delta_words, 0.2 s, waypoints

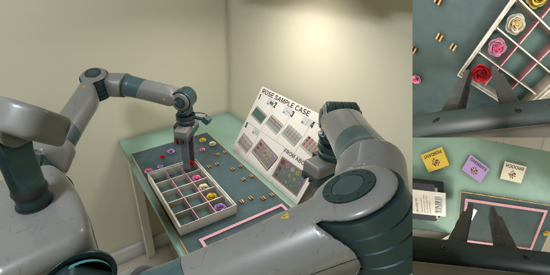R 264 554 583, 0 100 0, -89 0 -46, 34. L -96 658 987, -1 100 0, -31 0 -95, 43. Base. Camera 727, -2 49 87, 100 5 0

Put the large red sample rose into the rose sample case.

R left 1 tipaway 0 L right 0 tipaway 0 close 1 B500500500
